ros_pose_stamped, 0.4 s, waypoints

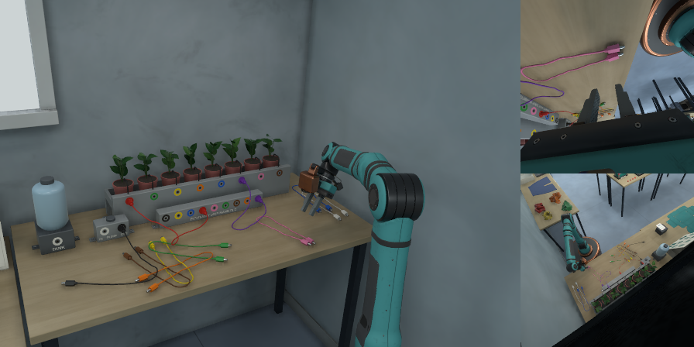R 555 -214 122, -2 55 -83, -100 -3 0, 29. Camera -440 917 910, 68 -61 -40, -65 -76 5
pose: {position: {x: 0.5553, y: -0.2145, z: 0.1215}, orientation: {x: -0.687, y: 0.667, z: 0.208, w: 0.199}}
gripper: {position: 0.0292}

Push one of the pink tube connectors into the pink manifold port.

pose: {position: {x: 0.5607, y: -0.2104, z: 0.1115}, orientation: {x: -0.343, y: 0.894, z: 0.103, w: 0.270}}
